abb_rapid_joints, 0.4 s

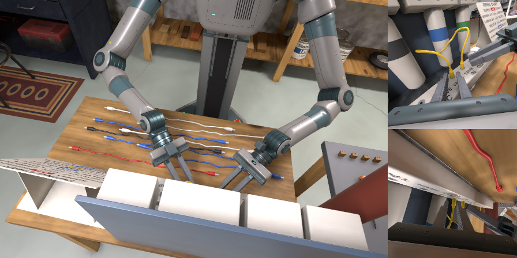R joints 37 33 -59 95 -148 23 15, 721 -44 79, 67 63 -39, -69 72 -3, 26. L joints 35 34 -56 96 -149 25 15, 723 65 76, 70 -60 -39, -66 -75 -3, 26. Torso joints 739. Base. Camera 1005 -24 800, -59 -5 -80, -17 98 6
T_ROB_R: MoveAbsJ [36.8,32.9,-58.8,95.1,-147.9,23.4,14.7], vmax, fine, tool0;
T_ROB_R: g_MoveTo 25.6;
T_ROB_L: MoveAbsJ [34.5,33.6,-55.7,95.8,-149.2,24.5,14.7], vmax, fine, tool0;
T_ROB_L: g_MoveTo 25.5;
Set_torso [738.7];
Set_base [0.0,0.0,0.0];

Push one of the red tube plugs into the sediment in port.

T_ROB_R: MoveAbsJ [54.2,48.0,-72.9,101.7,-119.9,38.2,-4.1], vmax, fine, tool0;
T_ROB_L: MoveAbsJ [51.0,38.3,-68.7,102.8,-133.9,47.0,6.8], vmax, fine, tool0;
Set_base [0.1,0.0,0.0];
